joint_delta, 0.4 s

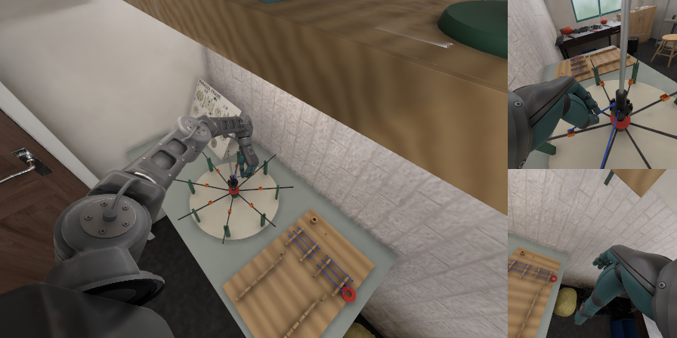R joints 111 36 -80 135 -99 99 -83, 362 -49 1300, 0 0 -100, 100 0 0, 96, tips 15 -12 123, 21 106 124, 4 106 125, -13 107 122. L joints 58 62 -100 32 -35 90 70, 370 603 908, -34 -11 -93, -31 95 0, 0, tips 15 -38 125, 24 -53 126, 7 -53 126, -10 -41 60. Torso joints 482. Base. Camera 190 70 1640, 25 58 -78, 92 -40 0

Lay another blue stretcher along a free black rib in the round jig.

L487520507539506456488501t501494498i499502499m500503498r500500500
